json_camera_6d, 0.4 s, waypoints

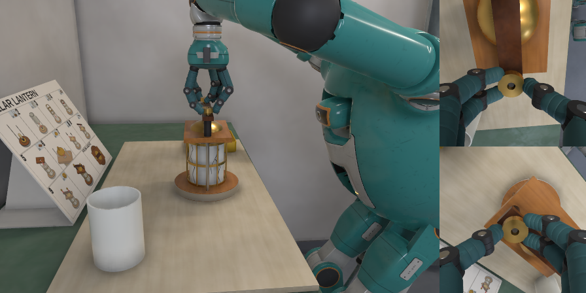R -40 -134 905, -1 95 32, 79 20 -58, 19, tips 0 -18 145, 12 19 146, -12 18 146. L -26 -90 775, -1 95 31, 100 2 -4, 18, tips 0 18 145, 12 -17 146, -12 -16 146. Base. Camera 403, 1 -95 -31
{"right": {"position": [-0.040, -0.134, 0.905], "rotation": [0.617, -0.246, 0.747, 0.787, 0.205, -0.583], "gripper": 0.019, "thumb": [0.000, -0.018, 0.145], "index": [0.012, 0.019, 0.146], "middle": [-0.012, 0.018, 0.146]}, "left": {"position": [-0.026, -0.090, 0.775], "rotation": [0.047, -0.313, 0.949, 0.999, 0.023, -0.042], "gripper": 0.018, "thumb": [0.000, 0.018, 0.145], "index": [0.012, -0.017, 0.146], "middle": [-0.012, -0.016, 0.146]}, "base": [0.000, 0.000, 0.000]}

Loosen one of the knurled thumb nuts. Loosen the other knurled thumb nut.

{"right": {"position": [-0.040, -0.135, 0.903], "rotation": [-0.293, -0.310, 0.904, 0.956, -0.087, 0.280], "gripper": 0.003, "thumb": [0.000, 0.007, 0.133], "index": [0.012, -0.003, 0.138], "middle": [-0.012, 0.000, 0.139]}, "left": {"position": [-0.027, -0.092, 0.776], "rotation": [-0.795, -0.198, 0.573, 0.606, -0.246, 0.756], "gripper": 0.003, "thumb": [0.000, -0.007, 0.132], "index": [0.012, 0.004, 0.138], "middle": [-0.012, 0.001, 0.138]}, "base": [0.000, 0.000, 0.000]}
